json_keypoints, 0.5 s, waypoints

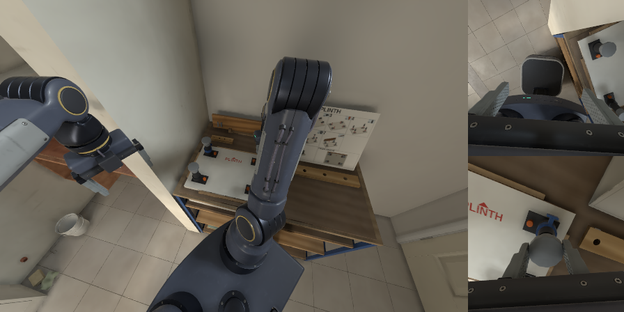R 257 -513 141, 1 1 -100, -56 -83 -1, 48. L 377 -15 366, 0 0 -100, 0 -100 0, 110. Base. Head -46 52. Camera 24 -56 727, 42 -44 -79, -73 -69 0
{"right": {"points": [256.0, -513.6, 260.7, 275.8, -484.5, 141.0, 237.7, -541.0, 140.4]}, "left": {"points": [377.6, -15.1, 485.8, 377.4, -79.9, 365.7, 377.4, 50.1, 366.0]}, "base": [0.0, 0.0, 0.000], "head": [-0.811, 0.909]}

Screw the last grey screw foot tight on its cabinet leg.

{"right": {"points": [256.1, -512.3, 260.6, 277.3, -476.1, 140.7, 235.6, -548.1, 140.4]}, "left": {"points": [377.4, -15.1, 485.8, 377.2, -80.0, 365.8, 377.2, 50.0, 365.9]}, "head": [-0.810, 0.908]}
